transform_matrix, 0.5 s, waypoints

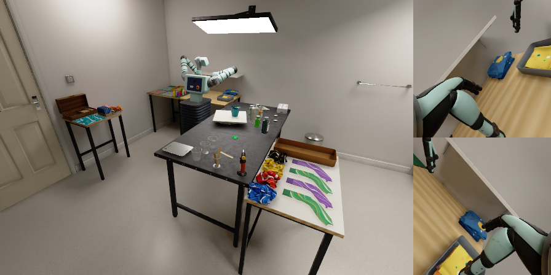R 439 -92 1022, 25 0 -97, 97 2 25, 81, tips 13 -11 103, 18 87 105, 3 90 105. L 455 138 1012, 19 -6 -98, -93 31 -20, 81, tips 13 10 103, 18 -89 104, 3 -89 106. Base. Camera -2154 -1458 1615, 76 46 -45, 52 -86 0
right matrix: -0.024 0.968 0.248 0.439 1.000 0.024 0.004 -0.092 -0.002 0.248 -0.969 1.022; gripper: 0.081; thumb: 0.013 -0.011 0.103; index: 0.018 0.087 0.105; middle: 0.003 0.090 0.105
left matrix: -0.317 -0.928 0.194 0.455 -0.948 0.311 -0.062 0.138 -0.003 -0.203 -0.979 1.012; gripper: 0.081; thumb: 0.013 0.010 0.103; index: 0.018 -0.089 0.104; middle: 0.003 -0.089 0.106
base: 0.000 0.000 0.000

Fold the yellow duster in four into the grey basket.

done
